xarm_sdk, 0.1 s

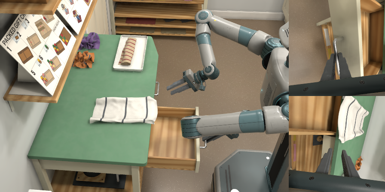R 594 -182 856, 82 0 -57, 57 0 82, 31. L 390 49 715, 70 1 -71, 71 1 70, 12. Base. Camera 587 1282 2195, 8 -72 -69, -100 -9 -2
right.set_servo_cartesian([594.3, -182.5, 856.2, 125.0, -0.1, 90.2])
right.set_gripper_position(204)
left.set_servo_cartesian([389.7, 48.8, 715.0, 135.4, 0.0, 90.7])
left.set_gripper_position(78)
base.move(0.0, 0.0, 0.0)

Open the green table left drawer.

right.set_servo_cartesian([594.0, -182.6, 856.5, 125.0, -0.1, 90.2])
left.set_servo_cartesian([381.5, 47.8, 717.2, 135.4, 0.2, 90.3])
left.set_gripper_position(45)
base.move(0.1, -0.1, 0.0)
